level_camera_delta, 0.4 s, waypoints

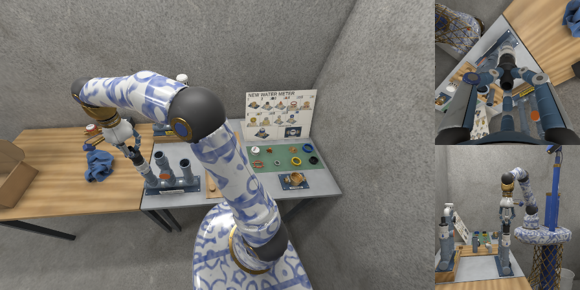R -321 488 359, 0 100 0, -40 -1 92, 15, tips 0 -16 147, 12 7 147, -14 8 146. Base. Camera 796, 0 78 62, 100 0 0

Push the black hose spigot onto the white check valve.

R500520500499500499486t500516492i482486488m518489489 B500500500
